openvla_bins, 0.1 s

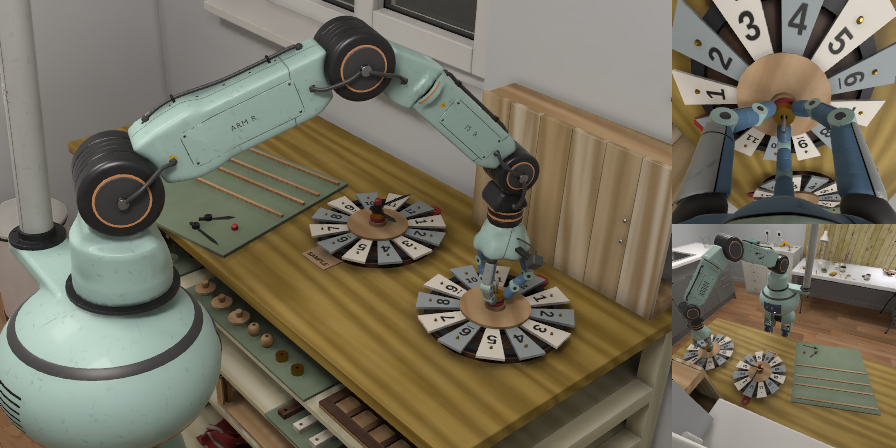R 285 120 1582, 0 86 51, -100 -2 5, 22, tips 0 -19 146, 16 9 145, -16 10 146. Base. Camera 974, 0 -86 -51

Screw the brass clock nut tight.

128 128 128 128 164 149 12 128 128 128 128 128 128 128 128 128 128 128 128
